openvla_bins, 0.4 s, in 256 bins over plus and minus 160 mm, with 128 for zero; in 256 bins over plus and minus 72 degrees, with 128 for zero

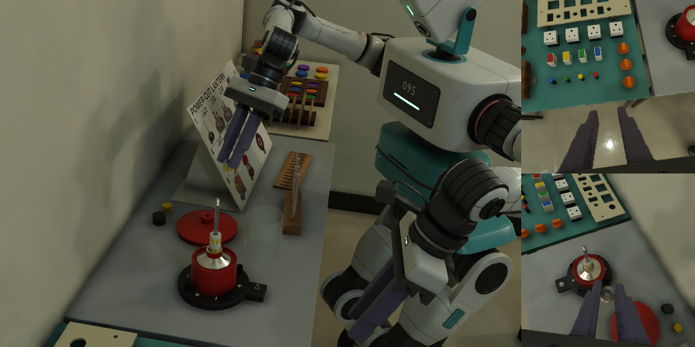R -66 -28 1225, -40 91 5, -75 -36 55, 20. L 141 213 843, -46 75 48, 14 -47 87, 30. Base. Camera 819, 7 -88 -48

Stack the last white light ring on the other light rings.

127 150 80 129 115 121 1 128 128 128 128 128 128 60 128 128 128
